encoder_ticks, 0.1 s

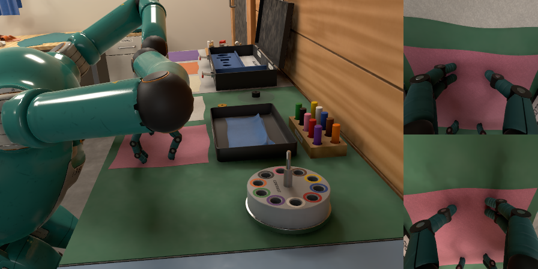R joints 123 60 -72 134 102 -88 -72, 351 -80 17, -2 1 -100, -99 11 2, 51, tips 0 -35 145, 12 33 147, -12 33 146. L joints 147 64 -102 132 -72 69 86, 369 98 17, -1 0 -100, 99 -10 -1, 51, tips 0 35 145, 12 -34 146, -12 -34 147. Torso joints 298. Base. Camera 395 -927 433, 8 91 -40, 99 -12 -7
3445,2729,1228,3568,3208,1049,1224,51,0,-35,145,12,33,147,-12,33,146,3719,2780,892,3555,1224,2838,3024,51,0,35,145,12,-34,146,-12,-34,147,298,0,0,2048

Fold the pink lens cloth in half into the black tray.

3441,2728,1226,3568,3202,1051,1224,52,0,-35,146,12,34,147,-12,34,147,3715,2779,889,3555,1219,2835,3026,51,0,35,145,12,-34,147,-12,-34,147,298,0,0,2048
